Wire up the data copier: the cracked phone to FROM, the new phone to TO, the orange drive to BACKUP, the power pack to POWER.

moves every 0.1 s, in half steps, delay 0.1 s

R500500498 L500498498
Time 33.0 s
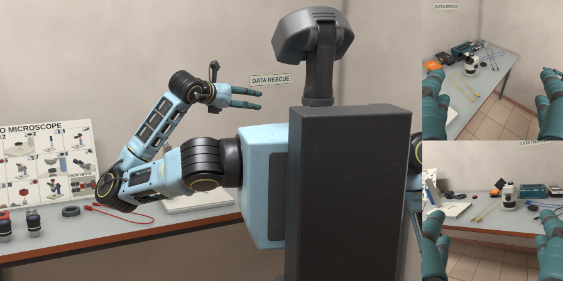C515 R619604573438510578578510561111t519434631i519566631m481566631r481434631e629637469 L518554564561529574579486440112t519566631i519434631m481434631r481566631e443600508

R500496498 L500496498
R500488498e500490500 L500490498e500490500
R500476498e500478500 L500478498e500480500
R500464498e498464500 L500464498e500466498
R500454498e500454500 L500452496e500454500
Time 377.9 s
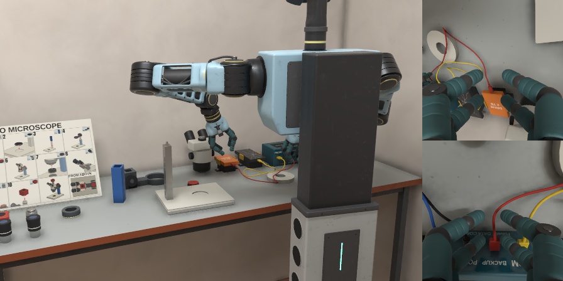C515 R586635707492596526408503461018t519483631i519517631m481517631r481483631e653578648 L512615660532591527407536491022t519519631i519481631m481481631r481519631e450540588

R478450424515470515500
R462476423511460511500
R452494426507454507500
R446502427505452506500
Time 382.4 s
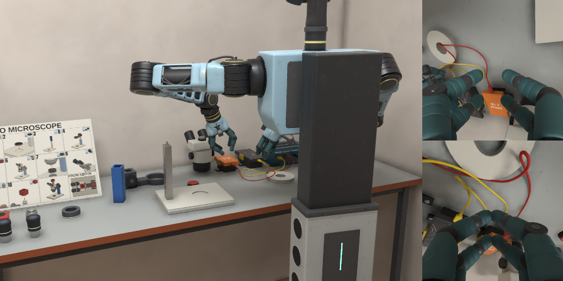C515 R551629684463590521450500414000t519492631i519505631m481506631r481493631e644581648 L512615660532591527407536491022t519519631i519481631m481481631r481519631e450540588

hold
R509500493502496502500m500495498 L502494500502500502500t500513500i500488500m500488500r500513500
R519500484502490504500r500504498 L502484502502498504500t500517500i500484500m500484500r500517500
R536502471504482506500i500496498 L504472504504496506500
R550502458505474508500 L505460506503496508500i500492500m500492500r500508500
R558508449505470510500 L507454509503494510500
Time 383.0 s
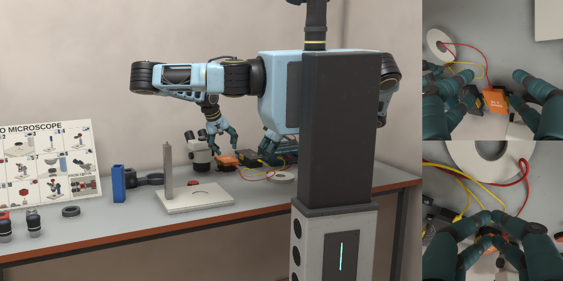C515 R555630681459589520457500410000t519492631i519505631m481506631r481493631e651581646 L512612661529591529406534490053t519535631i519466631m481466631r481534631e450539588

R561514447505466512500 L507450511505494512500
R550530454503468512500t500502499m500496498 L507450513505494512500
R533550469503474510500 L505448510505494512500
R518560481501482508500 L505450510505494512500
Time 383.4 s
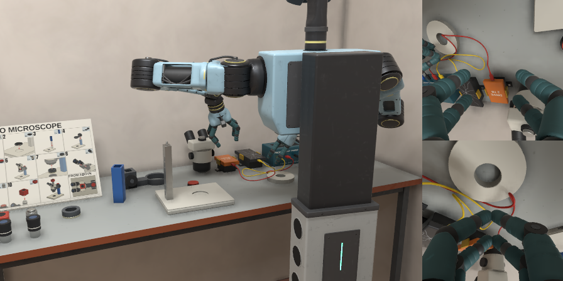C515 R563633673450585514473500404000t519492631i519505631m481506631r481493631e663580641 L513604663522592532405527487054t519536631i519465631m481465631r481535631e451537589

R507558489r500504498 L505448512505494512500
R495542494 L505450510503494512500
R481524492 L505448510503494512500
R463510489 L505450510503496512500e512470523
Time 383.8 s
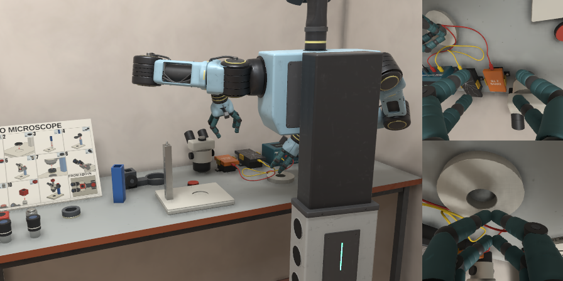C515 R563641672448584512478500403000t519492631i519505631m481506631r481493631e662582640 L513597665515593535404522485055t519536631i519465631m481465631r481535631e452534592

R445502486 L505448510505496514500e512470523
R435500485 L505450512505496514500
R429500482t500503499i500493497m500493497r500506498 L505450510505494512500
R429494482t500504499m500492497 L505450510503494512500
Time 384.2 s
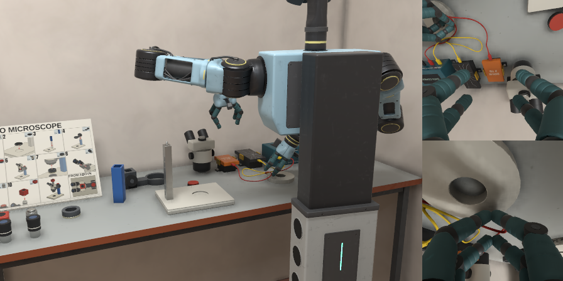C515 R554642670448584512478500403000t519492631i519505631m481506631r481493631e654585641 L514589667507593537403515483055t519536631i519465631m481465631r481535631e454529596

R433486483i500492497 L505448510503494512500
R445470488m500492497r500507497 L505448510503496512500
R462452493 L505448512505496512500
R476436496 L505448512505496512500
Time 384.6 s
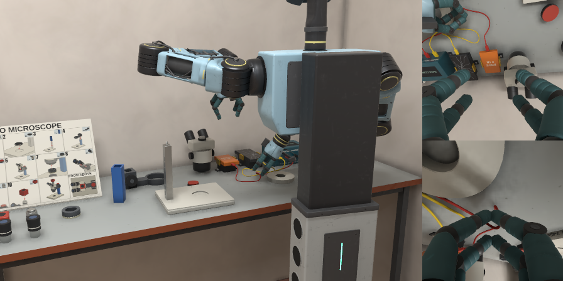C515 R543639668448584512477500403000t519492631i519504631m481505631r481493631e646586643 L514579669499592539402508480055t519536631i519465631m481465631r481535631e456525599

R486428497t500505498m500492497 L507450511505496512500
R490430499i500492497m500491497r500508497 L507454509503496512500
R492436501 L505462506503496510500
R494450500 L504474504
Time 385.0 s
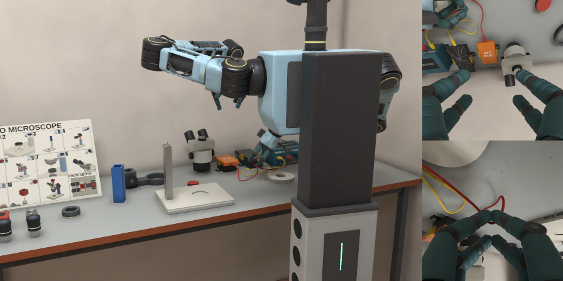C515 R541627668448584512477500403000t519492631i519504632m481504632r481492631e644584646 L515572671492591541402502478055t519536631i519465631m481465631r481535631e459521602

L502486502502498504500
hold
Ri500492496m500492496 L502496498
hold
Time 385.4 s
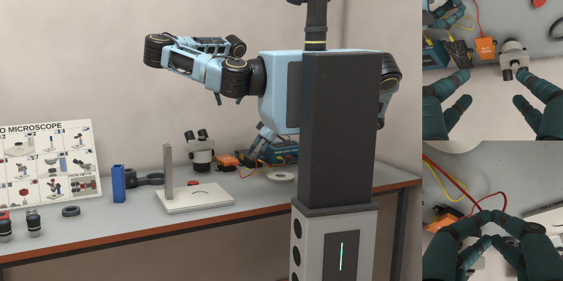C515 R540624668448584512477500403000t519492631i519504632m481504632r481492631e644583647 L515570672490591541403500477055t519536631i519465631m481465631r481535631e459520603

L502498498
R500500500500500498500
R498506500499500492500
R494516502497502484500
R490528501494502475500
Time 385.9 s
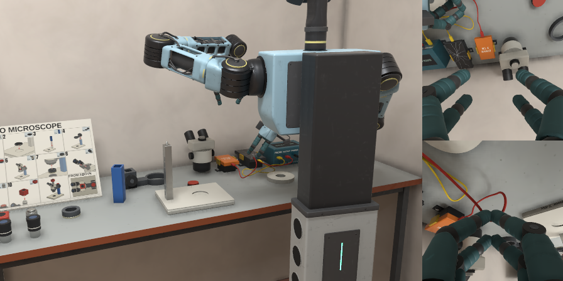C515 R540625668451586511477500403000t519492631i519504631m481504632r481492631e642582648 L515570672490591541403500477055t519536631i519465631m481465631r481535631e460520603

R488536501491504467500
R486540501491504463500
R486542503491504461500
R486542503491504459500
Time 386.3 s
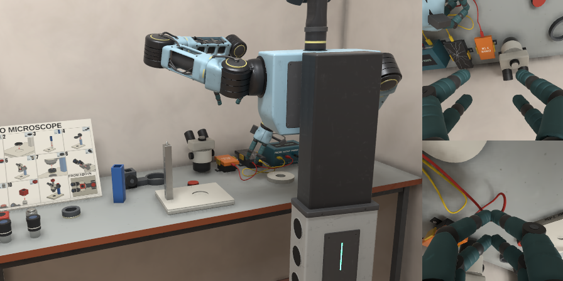C515 R538632669468595508475499403000t519492631i519504631m481504632r481492631e631581650 L515570672490591541403500477055t519536631i519465631m481465631r481535631e460520603

R486542503489504459500
R488538501489504459500
R494534500491506461500
R510520495491510463500
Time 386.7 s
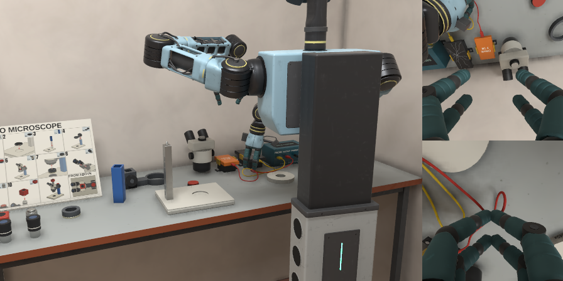C515 R536638669488599502473499404000t519492631i519504631m481504632r481492631e615578649 L515570672490591541403500477055t519536631i519465631m481465631r481535631e460520603

R527504490493516467500
R535480489495518482500
R535462489500518496500
R529446490503516508500
